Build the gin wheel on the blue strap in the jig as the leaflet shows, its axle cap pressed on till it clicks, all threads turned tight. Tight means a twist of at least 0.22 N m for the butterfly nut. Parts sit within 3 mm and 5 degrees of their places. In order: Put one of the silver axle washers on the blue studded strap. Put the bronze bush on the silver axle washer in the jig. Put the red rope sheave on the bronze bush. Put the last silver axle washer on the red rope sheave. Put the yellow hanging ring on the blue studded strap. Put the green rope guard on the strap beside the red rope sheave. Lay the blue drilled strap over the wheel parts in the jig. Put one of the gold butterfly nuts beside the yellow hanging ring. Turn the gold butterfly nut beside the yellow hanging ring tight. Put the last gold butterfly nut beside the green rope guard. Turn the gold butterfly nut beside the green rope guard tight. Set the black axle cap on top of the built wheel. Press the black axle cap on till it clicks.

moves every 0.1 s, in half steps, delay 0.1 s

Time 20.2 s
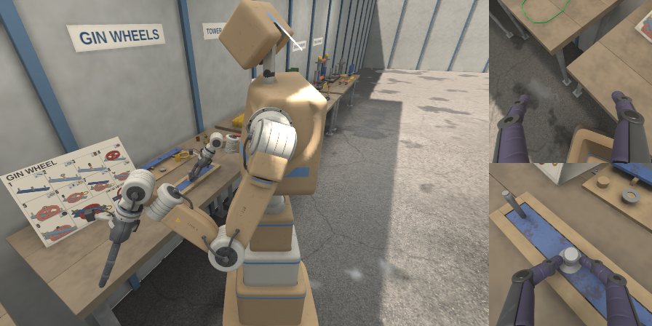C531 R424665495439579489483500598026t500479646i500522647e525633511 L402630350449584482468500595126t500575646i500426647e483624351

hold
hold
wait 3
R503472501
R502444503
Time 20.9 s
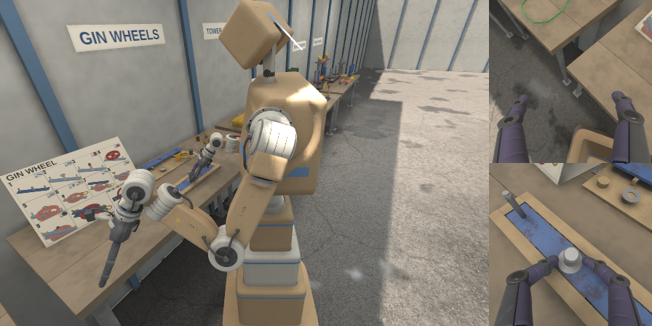C531 R424665495439579489483500598037t500473646i500526647e525633512 L402630350449584482468500595126t500575646i500426647e483624351

R501422506
R499414514500502500500e462502490
R498432536500512500500e465502499
R495458563500524500500t500499500i500501500e472500520
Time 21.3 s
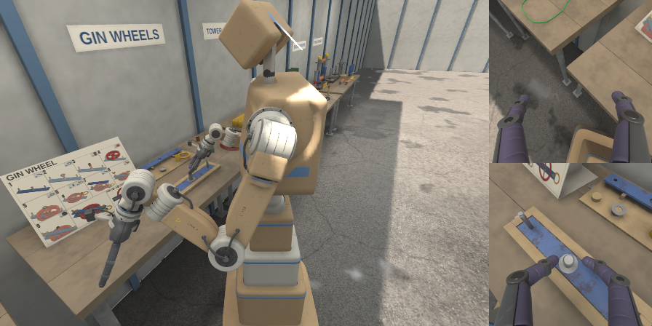C531 R423651496439579490483500599037t500473646i500526647e520633513 L402630350449584482468500595126t500575646i500426647e483624351

R491480593500534500500e480498537
R489492614500538500500e483498535
R486498625500542500500e482496538
R485498631500544500500e477494545
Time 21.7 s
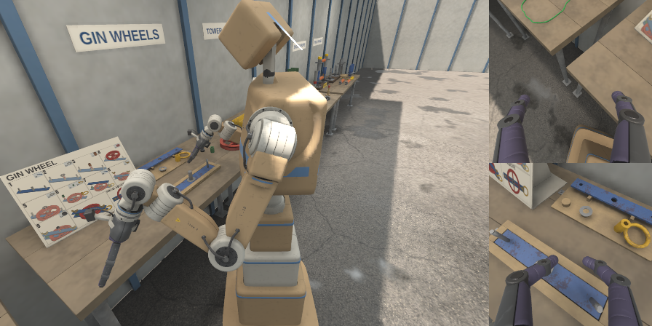C531 R421646514439579502504500600038t500472646i500527647e516633517 L402630350449584482468500595126t500575646i500426647e483624351

R485498631500544500500e474492552
R485498635503546501500e470490556
R487498634503546501500e470486561
R486498632502542499500
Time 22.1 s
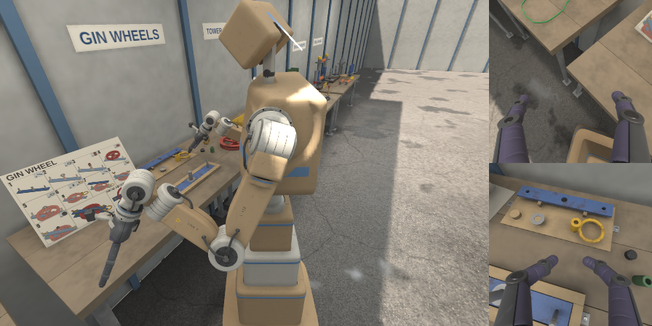C531 R418646541442579521534501594038t500472646i500527647e511632525 L402630350449584482468500595126t500575646i500426647e483624351

R484494633501530502500
R484494633501516502500
R487498634503508501500
R488500631502504499500
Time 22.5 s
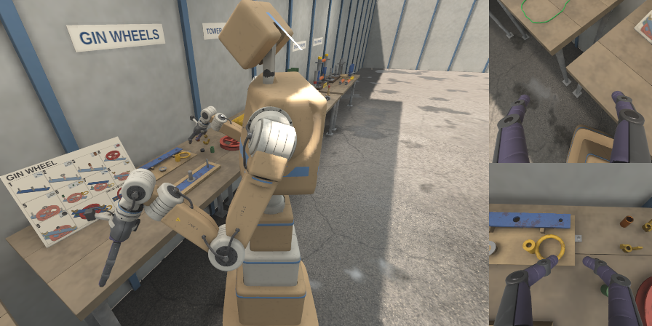C531 R415645568448579532554501584039t500472646i500527647e501630526 L402630351449584482468500595126t500575646i500426647e483624351

R489498633502504499500
R487498634503504501500
R488496631503504501500
R489498626503504501500
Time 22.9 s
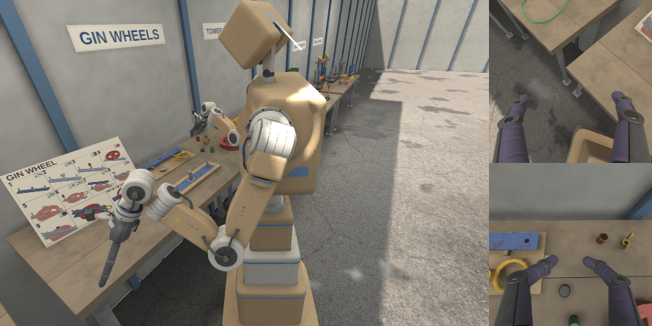C531 R412646596449579534556501583039t500472646i500527647e484624529 L402630351449584482468500595126t500575646i500426647e484624351

R490504612503504501500
R492518590e486456568
R494534559
R499544531
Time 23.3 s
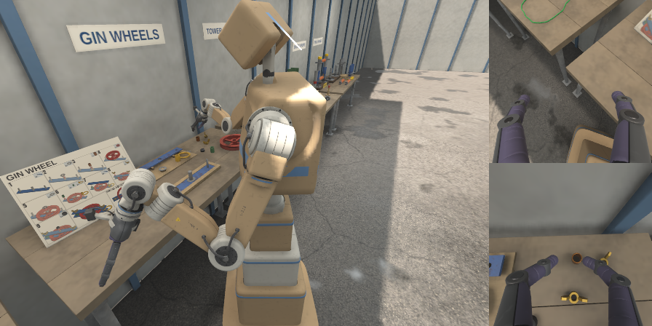C531 R409648619450579535558501581039t500472646i500527647e477614543 L402630351449584482468500595126t500575646i500426647e484624351

R500532509502500499500
R502510499
hold
hold
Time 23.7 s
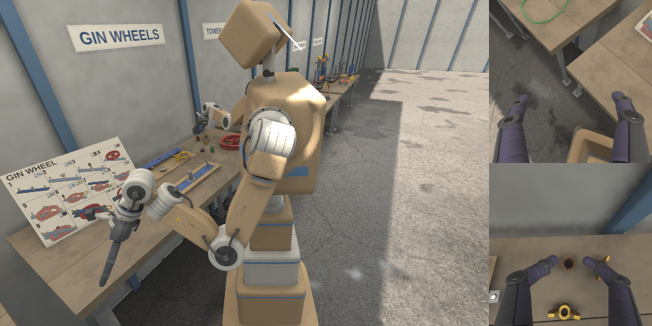C531 R409654623450579536559500581039t500472646i500527647e477612546 L402630351449584482468500595126t500575646i500426647e484624351

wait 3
R502496496
hold
R502496496
hold
hold
R499512498
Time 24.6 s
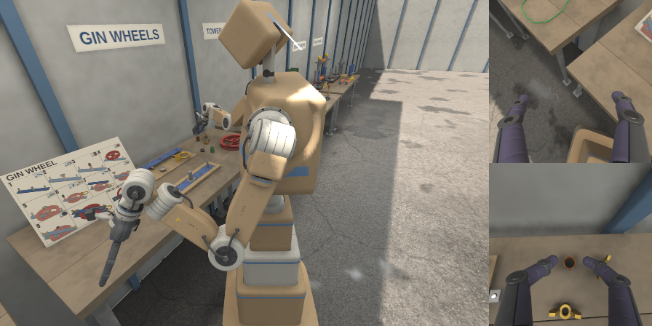C531 R409655622450579536559500581039t500472646i500527647e477612546 L402630351449584482468500595126t500575646i500426647e484624351

R497528499
R499538498
R501540497
R501538497
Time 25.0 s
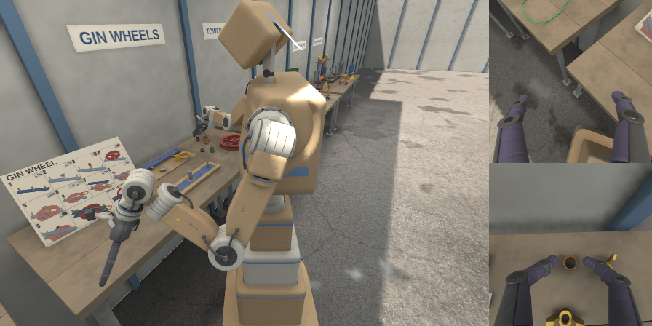C531 R408661623450579536559500581039t500472646i500527647e477612546 L402630351449584482468500595126t500575646i500426647e484624351

R502532499
R503516498
hold
R502496496
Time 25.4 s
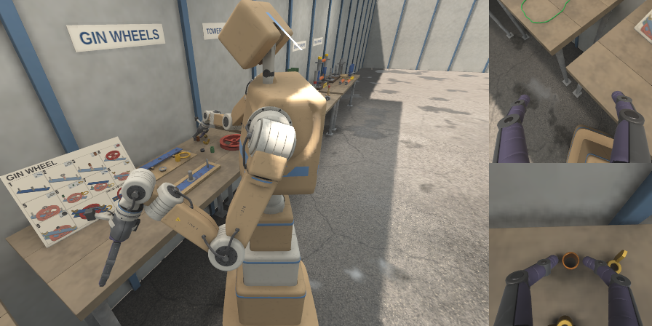C531 R408667623450579536559500581039t500472646i500527647e477612547 L402630351449584482468500595126t500575646i500426647e484624351

Rt500505500i500494500
hold
Rt500505500i500494500
Rt500505500i500494500
Rt500505500i500494500
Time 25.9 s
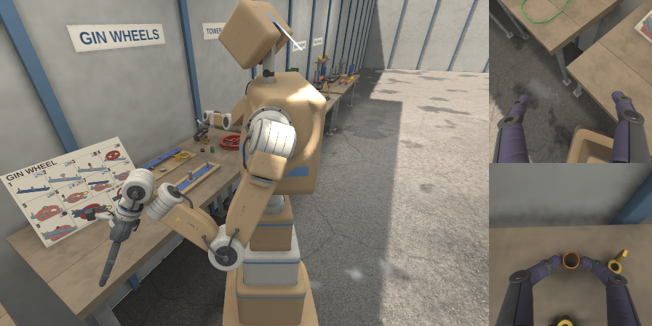C531 R408667623450579536559500581028t500477646i500522647e477612547 L402630351449584482468500595126t500575646i500426647e484624351

Rt500505500i500494500
Rt500503499i500494498
Rt500509496i500485494
Rt500515493i500477489
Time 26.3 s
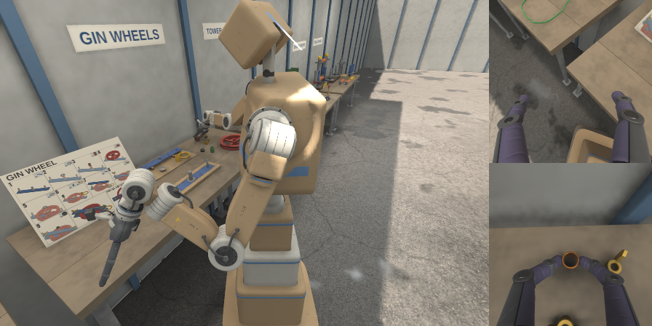C531 R408667623450579536559500581022t500480647i500519648e477612547 L402630351449584482468500595126t500575646i500426647e484624351

Rt500517493i500476489
Ri500476489
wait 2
R502470499
R502440499
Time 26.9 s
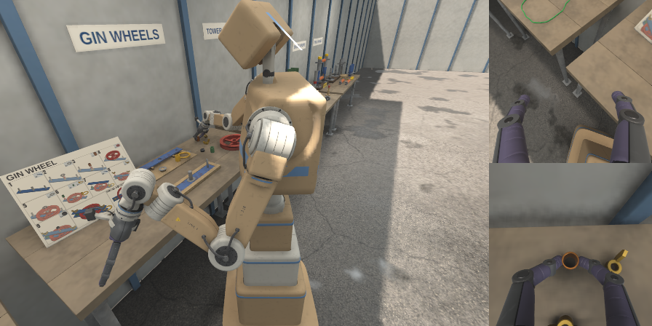C531 R408667623450579536559500581020t500481646i500517646e477612547 L402630351449584482468500595126t500575646i500426647e484624351

R502410496
R502398487
R503408466
R505428440500498500500
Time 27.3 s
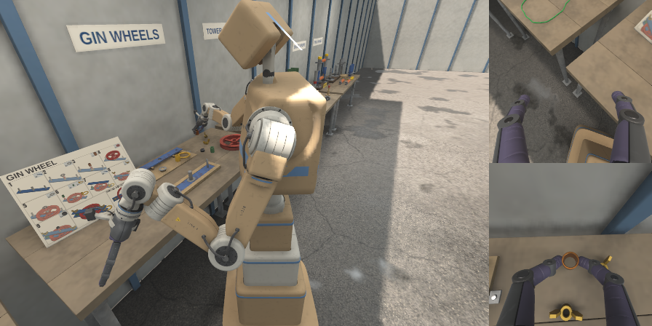C531 R408652622450579536559500581020t500481646i500517646e476612545 L402630351449584482468500595126t500575646i500426647e484624351

R506460409500496500500
R508482389500496500500
R510496372500496500500
R510498368500494500500
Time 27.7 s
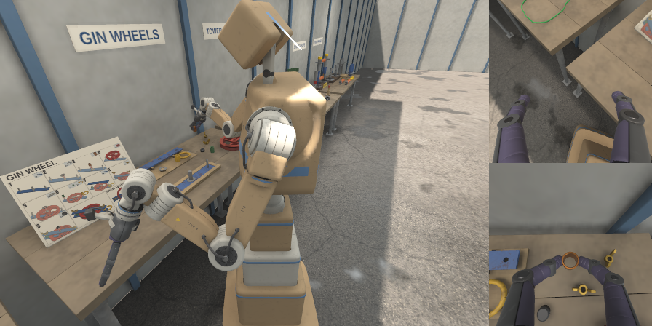C531 R409643606450579536557499582020t500481646i500517646e479619535 L402630351449584482468501595126t500575646i500426647e484624351

R509500363498494501500
R509500366497494499500
R509500363497494499500
R510498365499492498500
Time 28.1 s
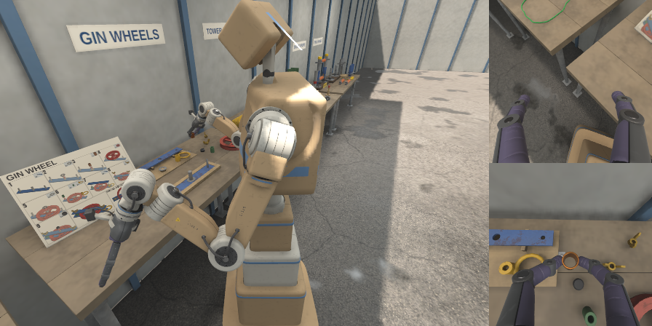C531 R410642579448579534554500584020t500481646i500517646e492628527 L402630350449584482468500595126t500575646i500426647e484624351

R511500362498484501500e550508515
R512502364498472501500
R511500367497464499500
R510498368499458498500
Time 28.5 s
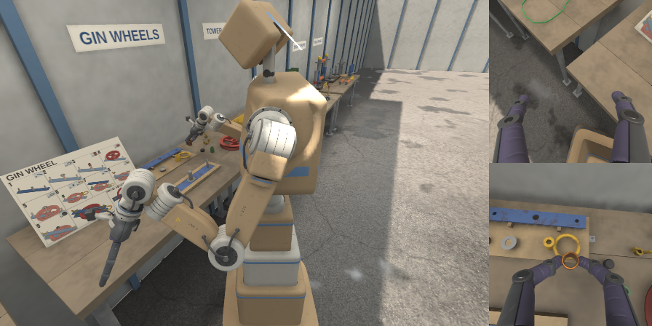C531 R412643551445579528545499589020t500481646i500517646e504630532 L402630351449584482468500595126t500575646i500426647e484624351

R510498365499456498500
R510498368498456501500
R510498365498456501500
R510500368499456498500
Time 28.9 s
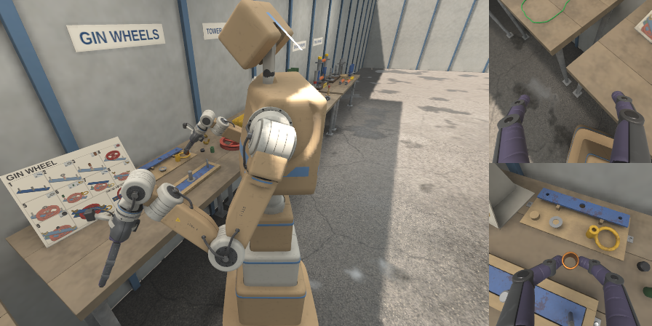C531 R414642524440579511517499599020t500481646i500517646e507632524 L402630350449584482468500595126t500575646i500426647e483624351

R509498379499460498500
R508500397498466501500
R507508427498476501500
R505518456498484501500
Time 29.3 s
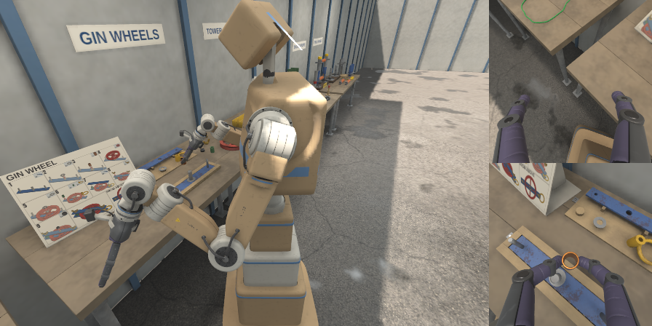C531 R415643499439579494490499599020t500481646i500517646e506633517 L402630350449584482468500595126t500575646i500426647e483624351

R503514482
hold
R502498499
hold
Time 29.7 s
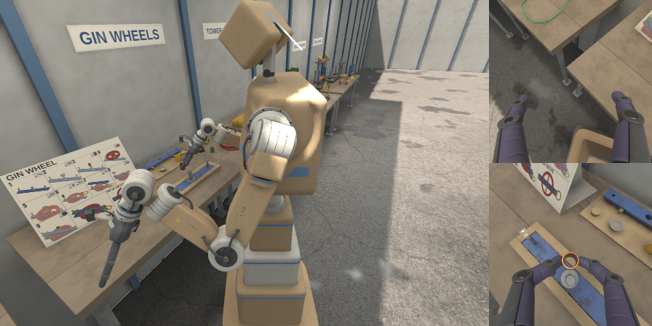C531 R416646493439579490483500598020t500481646i500517646e508633514 L402630350449584482468500595126t500575646i500426647e483624351

hold
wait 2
R502498503
R503498505
hold
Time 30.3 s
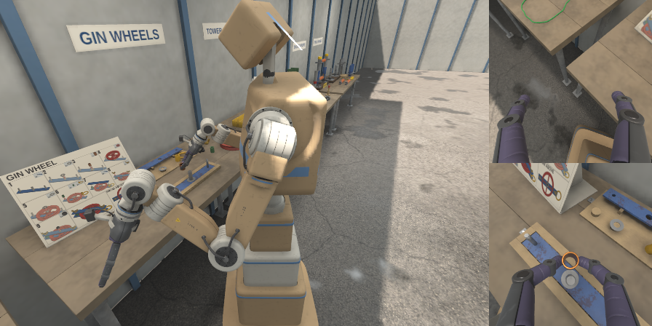C531 R415646493439579489483500599020t500481646i500517646e508633514 L402630350449584482468500595126t500575646i500426647e483624351

hold
hold
R518500503
R533504506
R537506509502498499500
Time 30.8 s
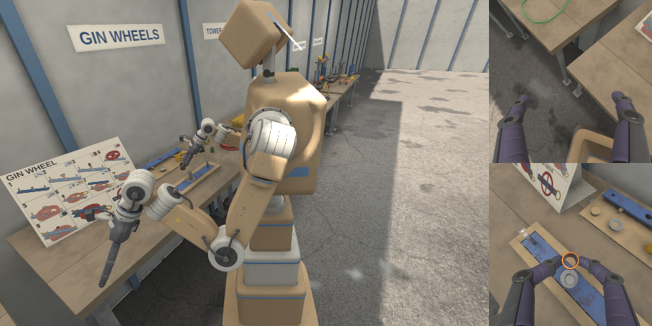C531 R416646494439579489483500599020t500481646i500517646e510633514 L402630350449584482468500595126t500575646i500426647e483624351

R532506507
R521506504
R511506503
R505506501
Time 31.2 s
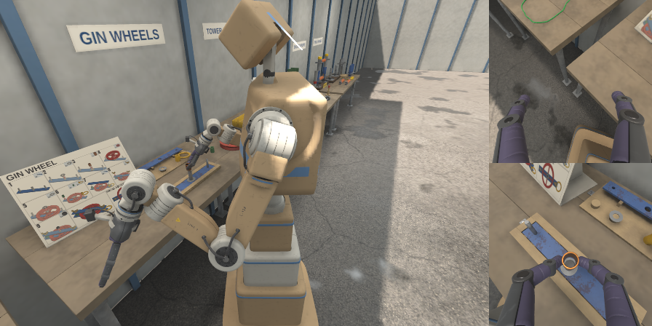C531 R423647495440579490482499598020t500481646i500517646e516633516 L402630350449584482468500595126t500575646i500426647e483624351

R503508501
R503510501
R503508501
R503504501
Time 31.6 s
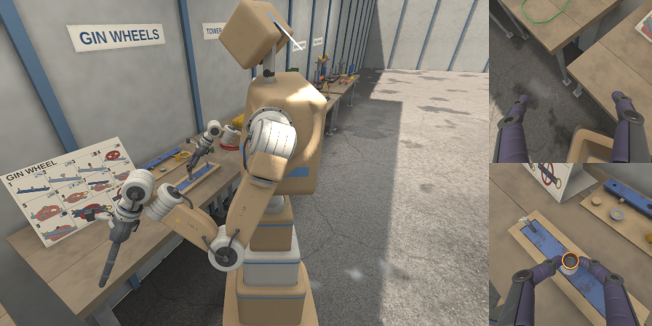C531 R423650495440579490482499598020t500481646i500517646e517633516 L402630350449584482468500595126t500575646i500426647e483624351

hold
hold
hold
R503512501
R503526501
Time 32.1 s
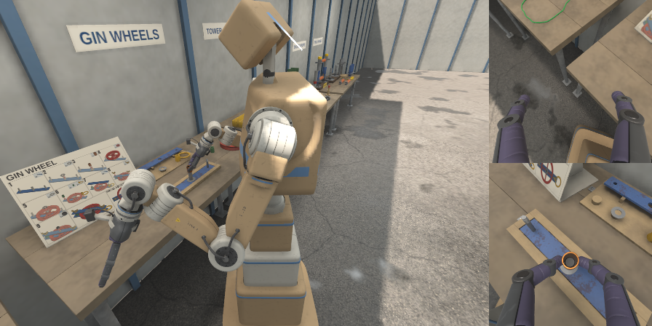C531 R423650495440579490482499598020t500481646i500517646e518633516 L402630350449584482468500595126t500575646i500426647e483624351

R503536501
R503536501
R503536501
R503530501t500513496i500482493
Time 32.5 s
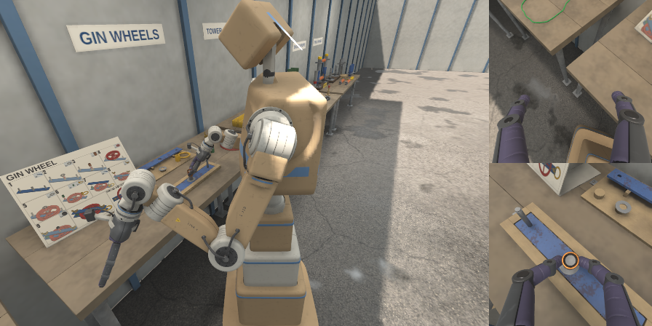C531 R423657495440579490482499598020t500481646i500517646e521633515 L402630350449584482468500595126t500575646i500426647e483624351

R503518501t500504499i500494498
R503506501t500499500i500501500
Rt500497500i500503500
Rt500495500i500504500
